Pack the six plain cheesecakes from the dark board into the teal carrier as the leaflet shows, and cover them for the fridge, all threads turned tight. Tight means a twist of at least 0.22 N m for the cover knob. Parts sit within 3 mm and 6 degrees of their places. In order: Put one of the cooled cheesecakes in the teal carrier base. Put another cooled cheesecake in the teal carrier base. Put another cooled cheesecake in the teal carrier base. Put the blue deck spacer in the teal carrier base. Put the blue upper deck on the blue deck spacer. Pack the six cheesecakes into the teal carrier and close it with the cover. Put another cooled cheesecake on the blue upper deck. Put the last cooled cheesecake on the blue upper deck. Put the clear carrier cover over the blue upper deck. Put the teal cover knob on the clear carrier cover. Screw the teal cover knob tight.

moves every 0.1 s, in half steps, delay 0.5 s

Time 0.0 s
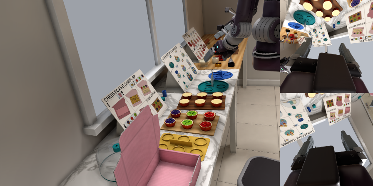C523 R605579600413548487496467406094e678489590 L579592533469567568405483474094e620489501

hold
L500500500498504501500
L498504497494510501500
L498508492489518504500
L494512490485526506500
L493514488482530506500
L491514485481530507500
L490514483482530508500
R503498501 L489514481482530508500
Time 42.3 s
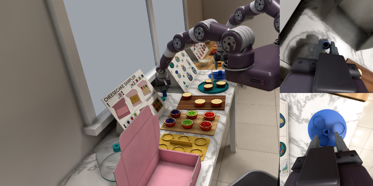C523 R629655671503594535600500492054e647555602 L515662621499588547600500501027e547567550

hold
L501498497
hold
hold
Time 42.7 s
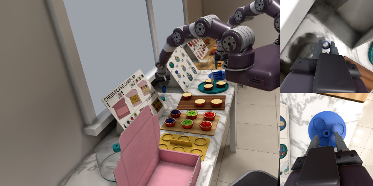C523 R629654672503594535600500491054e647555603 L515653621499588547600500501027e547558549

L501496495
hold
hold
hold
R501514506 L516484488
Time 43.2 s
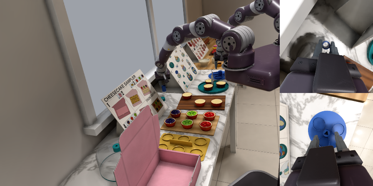C523 R629654672503594535600500491054e647555603 L515652621499588547600500501027e547558549

R501532513 L533470478
R502542511 L549456469
R501544506 L562448463
R502538503 L573444462
R500528500 L578446463
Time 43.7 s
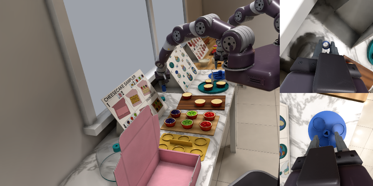C523 R629654672503594535600500491054e647555603 L515652620499588547600500501027e547557549

R499514498 L585452466
R499502498503500501461 L588456471497500499500
R502498499 L591462476
R502498499500500500500 L594470482
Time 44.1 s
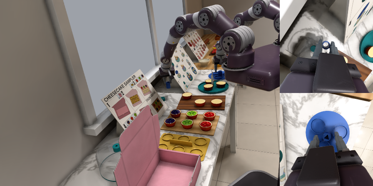C523 R629663675503594535600500491054e647565605 L525643615499588548600501501027e553544546

L598476489
L598482497500500500500
L598488505
R501494497 L598492512
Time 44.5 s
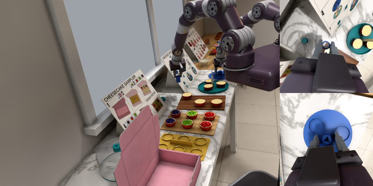C523 R629667675503593535600500491045e647569605 L543633608499588547600501502027e564529540

R501476497 L592496518
R499456498 L584498520
R499450498 L566498517
R499456498 L545498513
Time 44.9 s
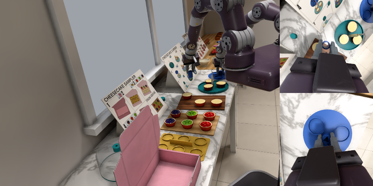C523 R629667675503593535600500491028e647569605 L563627606498588547600501502027e577522537

R499472498 L523496507
hold
L499498498500500500500
hold
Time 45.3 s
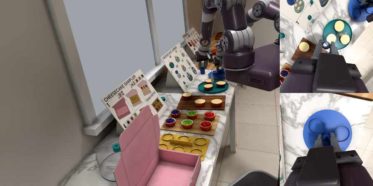C523 R629663675503593535600500491028e647565605 L584627610498588547600501502027e588520542

hold
hold
L500498496
R500494496
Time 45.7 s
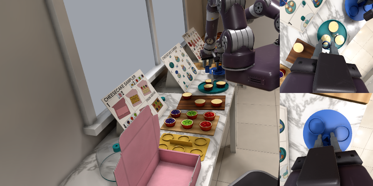C523 R629658675503594535600500491028e647560604 L590627612499588547600500502027e591519544

hold
hold
hold
R498496497
hold
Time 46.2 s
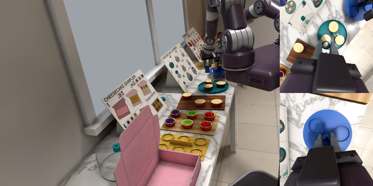C523 R629658675503594535600500491028e647560604 L590627612499588547600500502027e591519545

hold
L501498497
hold
L499498498502500499500
hold
R502494496 L501496497
R514478489500496500500 L505494501500506500500e498504497
R527458479500492500500 L509492504500514500500e496504498
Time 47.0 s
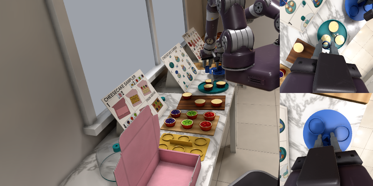C523 R629657675503594535600500491028e647560604 L590627612499588547600500502027e591519545

R546442468500488500500 L513490506500522500500
R563438458500482500500 L519488512500526500500
R576450448500480500500 L531490526500524500500
R579466449499480498500 L540490539502518499500
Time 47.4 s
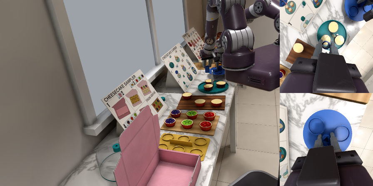C523 R629657675503594535600500491028e647559604 L590626612499588547600500502027e591520544

R566484459497482499500 L536494537502500499500
R547494470497488499500 L526496531502482499500
R525496483499494498500 L516498519500480500500
R508496493 L510498508500486500500
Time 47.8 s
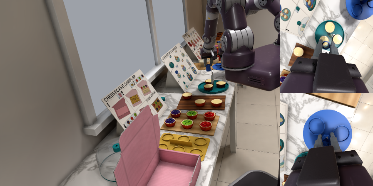C523 R639647669499593536600500501028e654544601 L593625614506588546599500487027e591521543

L504496502502492499500
Le502512487
R500496496 Le501514486
Le501514486
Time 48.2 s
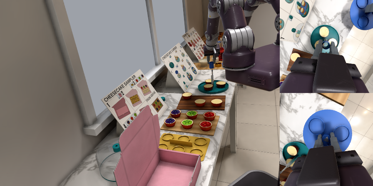C523 R653643660495593535599500514028e663534598 L600624622506588546599500486027e595520550

Le501514486
Le501514486
Le501514486
L496496498
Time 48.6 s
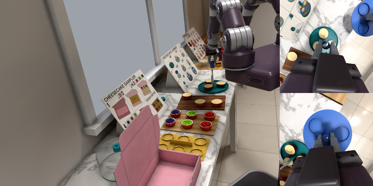C523 R654643659495594535599500515028e663533598 L602624623504588547600499493027e596519554

Le499514487
Le501514486
Le501514486
Le501514486
hold
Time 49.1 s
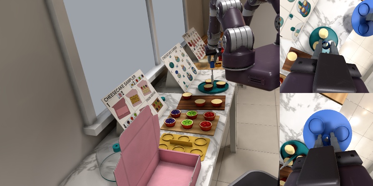C523 R654643659495594535599500515028e663533598 L602624623504588547600499493027e596519554

hold
L499520498
L500540500
L500552500
L499554498
L500546496
L500534496
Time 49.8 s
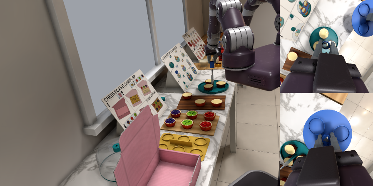C523 R654643659495594535599500515028e663533598 L601624624504588547600500493027e596519554

L500536496500500500500
L500544496
L501554497
L501558497
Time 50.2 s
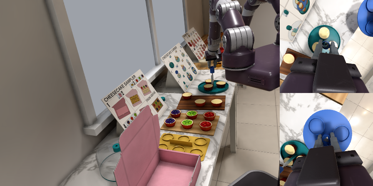C523 R654643659495594535599500515028e663533598 L601635624503588546600500493027e597527558

L500554496
L500546496
L500532496
L500520496
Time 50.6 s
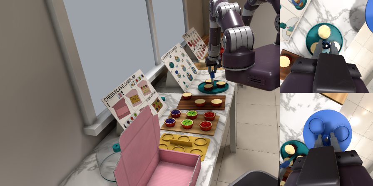C523 R654643659495594535599500515028e663533598 L601644624503589546600500493027e597534561

L499510498
L499502498500500500515
L500498496
hold
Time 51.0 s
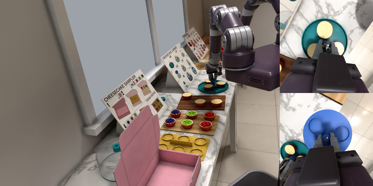C523 R654643659495594535599500515028e663533598 L601657624503589546600500493027e597545564

hold
hold
L499498498
hold
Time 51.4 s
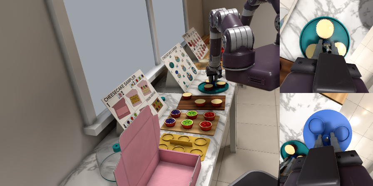C523 R654643659495594535599500515028e663533598 L601660624503589546600500493029e597548565

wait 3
L501498497
hold
hold
L499480487
L498460473
L496438463
R497494495 L489424462500498500500
R482482485501504502500 L467422480498492501500
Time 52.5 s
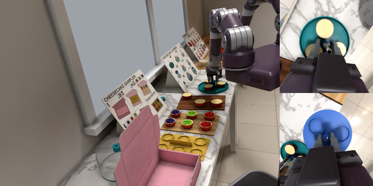C523 R654643659495594535599500515028e663533598 L601660624503589546600500493042e597548565

R464470475500510500500 L444426500496488500500
R446456464500516500500 L429432510495484499500
R434448455500520500500 L423436511495484499500
R446456460500518500500 L436452505497488499500
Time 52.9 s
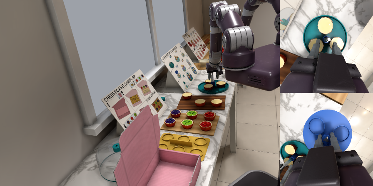C523 R654643659495594535599500515028e663533598 L601650618503588547600500493042e597539562

R461470470500514500500 L453470500497490499500
R468478477500510500500 L461482497497490499500
R469478479500510500500 L461482497498492501500
R464478475498512501500 L456480496497492502500
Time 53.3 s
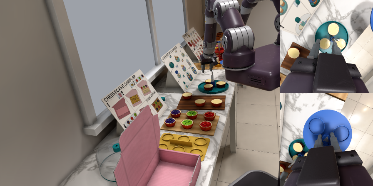C523 R645636653498593536600500506028e659529592 L589635618499590544600500503042e591526557

R444478461500518500500 L436478487496490500500
R423484445499524498500 L416476476496492500500
R415494439499526498500 L410482462495504499500
R415506439500526500500 L415490455493516500500
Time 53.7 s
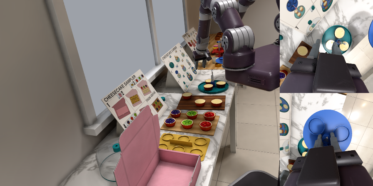C523 R636629647502593536600500495028e654525584 L579629619496591542599499511042e586521554

R417514442501526502500 L424494447493522500500
R422518444499524503500 L434496444494520501500
R437514453498520501500 L452498450496516500500
R455510466500514500500 L468500461496510500500
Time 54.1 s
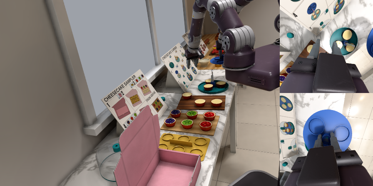C523 R623626638508593535598499480028e647524577 L564624616494592539599500516042e579518551

R477506481501508502500 L484500477
L498498492498502501500
R502496499498500501500
hold
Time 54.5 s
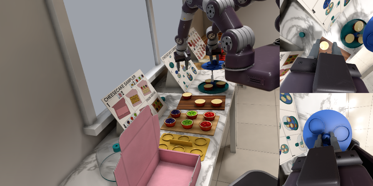C523 R605629626514593533592500461028e636529572 L548623605500594535600500501042e567516545

hold
hold
hold
R502498499
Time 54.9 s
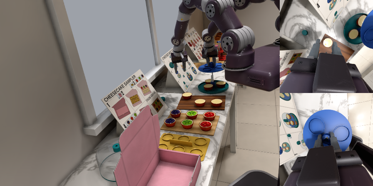C523 R600631623515593532590500456028e632532571 L544623601501594534600500498042e564516542

R503500501 L503500498
hold
L502498499
hold
hold
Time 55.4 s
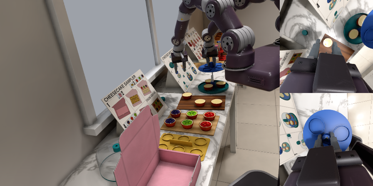C523 R600630623516594532590500457028e632532571 L544623601501594534600500498042e564516542

R501506495
R501514495500498500500
R500516496
R501512497
R501510497
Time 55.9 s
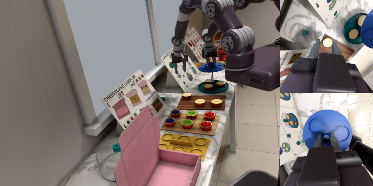C523 R601631623516594532590500457028e632532571 L544624601501594534600500498042e564516542

R501510497
hold
R502500499
hold
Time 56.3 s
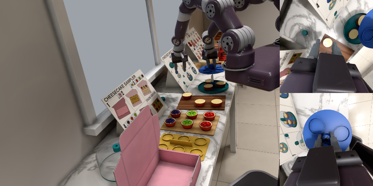C523 R600634623516594532590500457028e631534572 L544624601501594534600500498042e564516542

hold
R503514498
R502532496
R501538497
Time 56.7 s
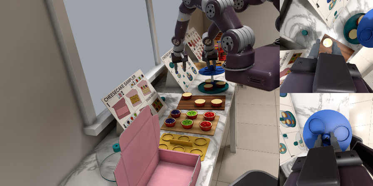C523 R600636623515594532590500457028e630535572 L544624601501594534600500498042e564516542

R502532499501500502500
R502530499
R502532496
R501536497
R501538497
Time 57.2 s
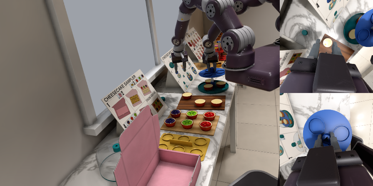C523 R600641623516594532590499457028e630538573 L545624601501594534600500498042e564516542

R502532496
R502520496
R501508497
R502500496500500500518
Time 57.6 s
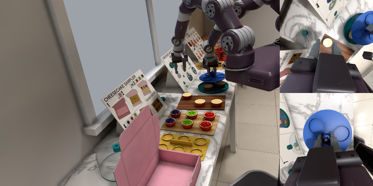C523 R600649623515593532590500457028e628543574 L545624601501594534600500498042e564516542

hold
hold
hold
hold
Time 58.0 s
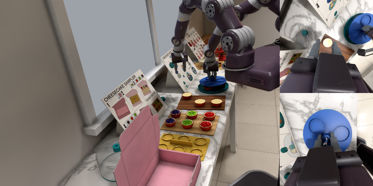C523 R600655623515593532590500457028e627549575 L544624601501594534600500498042e564516542

hold
R500474500 L481498483501492502518
R499450498500498500500 L457498467501484502500
R489440493500488500500 L436498452500476500500
R478446487500478500534 L420498440500470500500
R471466482498470501500 L415498434500468500500
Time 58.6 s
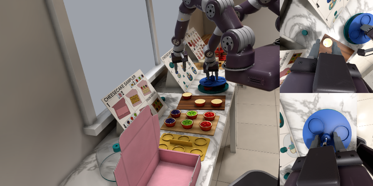C523 R600655623515593532590500457046e627549575 L544624601501594534600500498042e564516542

R469488479497464499500 L414500430500466500500
R469498479499462498500 L417500426500466500500
R469500479498462501500 L420500424498466501500
R472498477498464501500 L421498421499464503500
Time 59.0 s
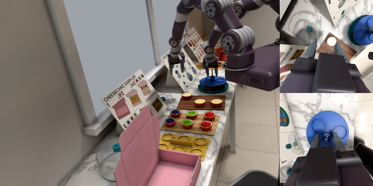C523 R599647622514593533592500461046e628543573 L536624595497594534600500509060e560515539

R473498474498464501500 L423498418499464503500
R474498476498462501500 L427500416498464501500
R474498476498462501500 L428500415498464501500
R476498475498462501500 L431500411498466501500
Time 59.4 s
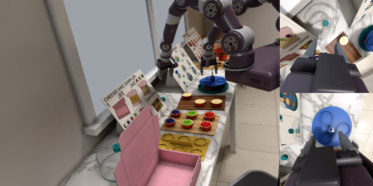C523 R592643618505594535599500486080e628539570 L516624581489594533594499533060e552515531

R478500474498462501500 L434500409498466501500
R480498475498464501500 L438498407499464503500
R482498473498464501500 L441498405499464503500
R482498473498462501500 L445498403498466501500
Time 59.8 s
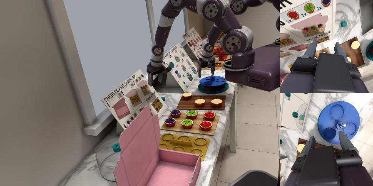C523 R586643613495594534599500514080e627537568 L499624563481594529582500557060e544514522

R484500472498462501500 L446498402498466501500
R485500471500464500500 L450500400498466501500
R487498470500464500500 L453498398499466503500
R488498472498462501500 L457498395499468503500
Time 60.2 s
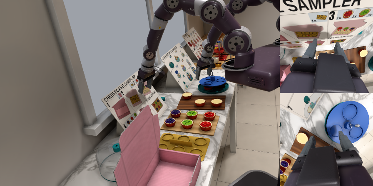C523 R580643607486594530591500542080e625535567 L483624544474594523565500576060e537515513

R491500468497462499500 L459498396498468501500
R491502457499464498500 L463502394500468500500
R490504441499468498500 L465504393498468501500
R499510417497472499500 L470506390498468501500
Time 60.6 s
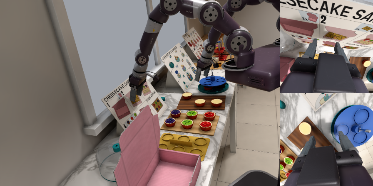C523 R576643601478594525575500566080e623533567 L471624522469594515543500590060e531516503

R512518398496474498500e479498457 L474508390498468501500
R527524393498476497500e480504451 L477512390498470501500
R541528397499478498500e480508451 L478514392498472501500
R552530404499480498500e485510455 L483518396498472501500
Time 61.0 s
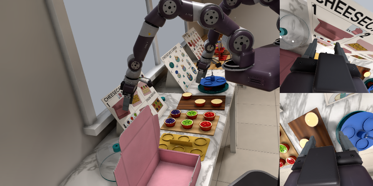C523 R573643594473595517553500585080e618528568 L461624500466594508520499598060e527519492

R554528415498482497500e490512455 L486520401498474501500
R547522435498484497500e493512465 L491518422498480501500
R536514455497488499500e496510477 L495512445498486501500
R523508477 L500504472498492501500
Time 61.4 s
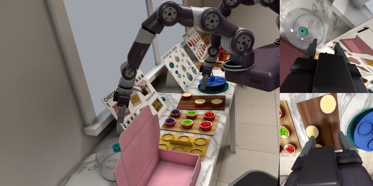C523 R574647574472595510535500594080e614527560 L454626476465594499497500600060e524524481

L502500492
hold
hold
hold
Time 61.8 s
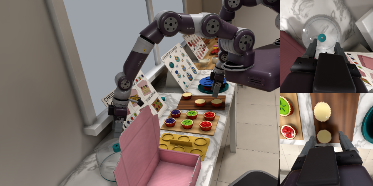C523 R584653556473596507522499598080e611530550 L450631455466594493479500598060e521532471

hold
L503496501
hold
hold
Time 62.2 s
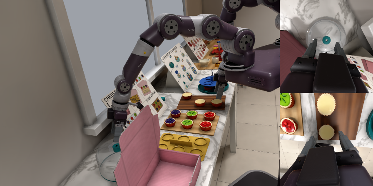C523 R587654553473596505519500598080e611530549 L450632452466594491476500597060e521533470

hold
R497516499 L503496501
R491536501
R492546502
R496548500
R500542500 L503498501
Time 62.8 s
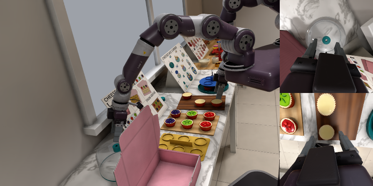C523 R587654553473596505519500598080e611530549 L450632452466594491476501597060e521533470

R502532499
R503516501
hold
hold
